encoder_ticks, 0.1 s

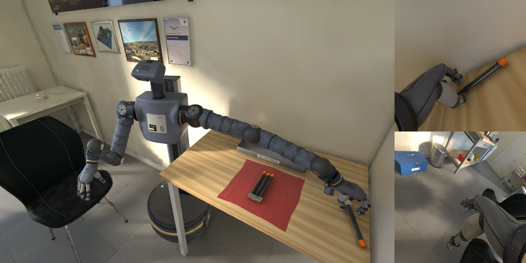R joints 24 12 -12 125 9 -109 18, 500 -185 -6, 0 0 -100, 100 0 0, 96, tips 15 -12 123, 21 106 124, 4 106 125, -13 107 122, -28 104 102. L joints 61 78 -53 25 50 -46 41, 340 954 29, 3 22 -97, -11 -97 -22, 28, tips 15 -25 124, 24 -68 125, 6 -69 125, -10 -40 66, -22 -39 59. Torso joints 586. Base. Camera 996 564 734, -80 -29 -52, -31 95 -6
2320,2187,1906,3475,2156,803,2257,96,15,-12,123,21,106,124,4,106,125,-13,107,122,-28,104,102,2744,2938,1446,2328,2615,1523,2512,28,15,-25,124,24,-68,125,6,-69,125,-10,-40,66,-22,-39,59,586,0,0,2048

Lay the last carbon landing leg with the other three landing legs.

2320,2187,1907,3475,2156,803,2257,96,15,-12,123,21,106,124,4,106,125,-13,107,122,-28,104,102,2725,2933,1446,2321,2622,1537,2520,28,15,-26,124,24,-68,125,6,-68,125,-10,-40,66,-21,-40,59,586,0,0,2048
